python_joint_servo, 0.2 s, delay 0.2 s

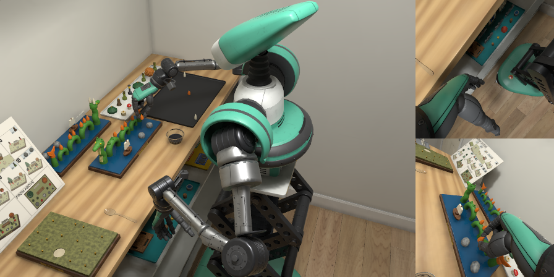R joints 54 52 -54 112 62 -57 11, 511 -109 119, 9 10 -99, 75 65 13, 2, tips 15 35 124, 16 59 126, 7 45 65, -10 41 58, -22 41 53. L joints -34 45 9 140 45 -95 13, 181 268 -28, -61 10 -78, -74 26 61, 96, tips 15 12 123, 21 -106 124, 4 -106 125, -13 -107 122, -28 -104 102. Torso joints 291. Base. Camera -190 1032 1035, 27 -74 -62, -94 -35 1
right.servo_j([0.945, 0.911, -0.935, 1.951, 1.088, -0.987, 0.189])
right.gripper.move(0.002)
right.move_thumb(0.015, 0.035, 0.124)
right.move_index(0.016, 0.059, 0.126)
right.move_middle(0.007, 0.045, 0.065)
right.move_ring(-0.010, 0.041, 0.058)
right.move_little(-0.022, 0.041, 0.053)
left.servo_j([-0.598, 0.779, 0.151, 2.445, 0.783, -1.650, 0.226])
left.gripper.move(0.096)
left.move_thumb(0.015, 0.012, 0.123)
left.move_index(0.021, -0.106, 0.124)
left.move_middle(0.004, -0.106, 0.125)
left.move_ring(-0.013, -0.107, 0.122)
left.move_little(-0.028, -0.104, 0.102)
torso.move(0.291)
base.move(0.000, 0.000, 0.000)

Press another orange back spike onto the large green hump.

right.servo_j([1.047, 0.582, -1.011, 1.777, 0.802, -1.089, 0.451])
right.gripper.move(0.000)
right.move_thumb(0.016, 0.042, 0.122)
right.move_index(0.017, 0.052, 0.124)
right.move_ring(-0.010, 0.042, 0.058)
right.move_little(-0.021, 0.041, 0.054)
